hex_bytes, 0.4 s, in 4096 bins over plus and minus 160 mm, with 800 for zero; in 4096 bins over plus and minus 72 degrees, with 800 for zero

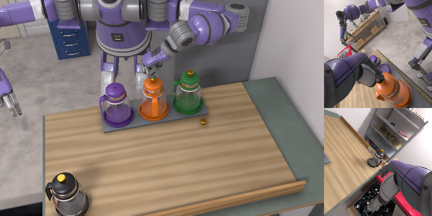R -523 872 814, 0 100 0, 55 0 -84, 87, tips 15 -4 125, 24 97 126, 6 98 125, -10 40 66. L -37 897 990, 0 100 0, 100 0 4, 0, tips 16 -52 119, 25 -49 125, 4 -47 123, -10 -44 54. Base. Camera 1125, 0 74 67, 100 0 0

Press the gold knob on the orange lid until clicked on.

80080080080080080018B800800800800800800800800800800800800800800800800800800AE77EF92F81981F6F98217FC70581280283187F800800800
